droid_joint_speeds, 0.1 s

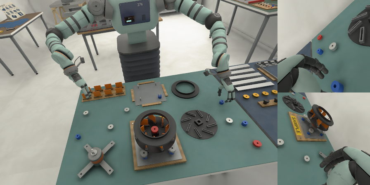R joints 40 69 -38 95 94 -61 14, 527 -327 176, 0 0 -100, 87 50 0, 40, tips 13 13 104, 18 65 105, 4 66 105. L joints 49 55 -61 68 57 -50 67, 594 385 46, 0 0 -100, -97 -25 0, 40, tips 13 -13 105, 20 -66 105, 5 -66 105. Torso joints 315. Base. Camera 1098 -89 644, -74 3 -67, 13 99 -10

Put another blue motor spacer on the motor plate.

[0.00, 0.00, 0.00, 0.00, 0.00, 0.00, 0.00, 0.50, 0.000, 0.000, 0.000, 0.000, 0.000, 0.000, 0.000, 0.000, 0.000, -0.04, -0.11, -0.01, -0.17, -0.09, 0.13, -0.05, 0.62, 0.000, -0.010, 0.000, 0.000, 0.010, 0.000, 0.000, 0.010, 0.000, 0.000, 0.000, 0.000, 0.00]
